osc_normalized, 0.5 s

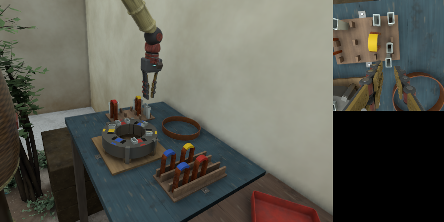R 747 139 144, 0 -1 -100, 100 -4 0, 24. Base. Camera 245 -685 509, 55 72 -42, 82 -56 10

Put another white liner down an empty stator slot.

[0.000, -0.004, -0.313, 0.018, -0.001, 0.000, 0.64, 0.000, 0.000, 0.000]
